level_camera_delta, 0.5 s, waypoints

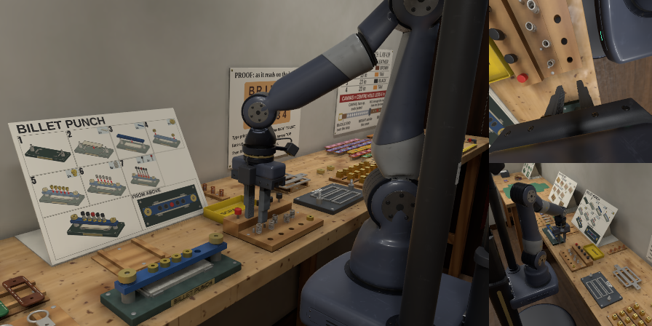R 34 330 820, -1 100 -1, 74 0 -67, 27. Base. Camera 413, 1 26 97, 100 -3 0

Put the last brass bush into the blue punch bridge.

R640524639501499499500 B500500500
